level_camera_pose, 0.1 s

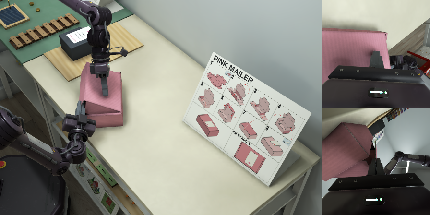R -305 1182 1137, -4 -8 100, -89 -45 -7, 2. L -217 1167 1189, 7 89 -45, 7 -46 -89, 0. Base. Camera 2090, 0 73 69, 100 0 0
R424795534496492600411455493002 L446792547507589455507454411000 B500500500

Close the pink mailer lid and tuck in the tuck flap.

R422794534497492600419442494000 L446792547507589455507455411000
